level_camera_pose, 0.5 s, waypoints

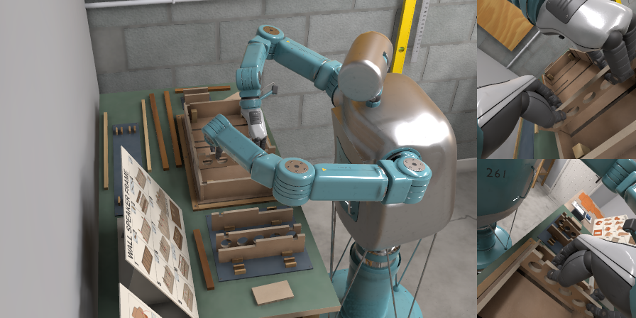R 64 1071 1443, -2 99 14, 18 14 -97, 3, tips 15 38 123, 20 55 125, 4 56 125. L -59 1070 1422, -3 99 15, 17 15 -97, 3, tips 15 -37 124, 21 -54 125, 5 -55 124. Base. Camera 1197, 0 61 79, 100 -1 0
R516768611498599514518514403003t500500500i500500500m500500500 L485768606497599515517515403003t500500500i500500500m500500500 B500500500

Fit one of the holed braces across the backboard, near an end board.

R516770614500600499518499402000t504532484i499478489m501488494 L485769608500600500518500402000t504467483i498524488m500510495
